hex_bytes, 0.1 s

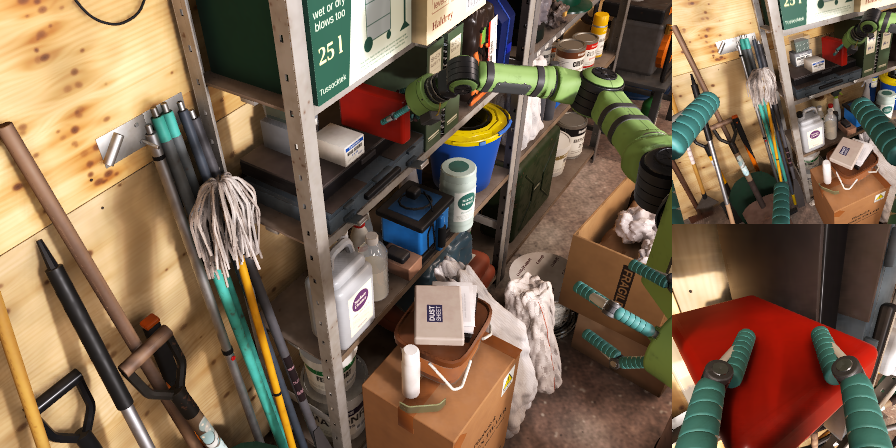R 77 755 1299, -60 64 48, 74 67 5, 50. L 268 562 518, -54 7 84, 79 -30 53, 102. Camera 1944, -5 64 77, 100 8 0

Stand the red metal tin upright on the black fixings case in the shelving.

8407A88B9800800800995800800800800800800000
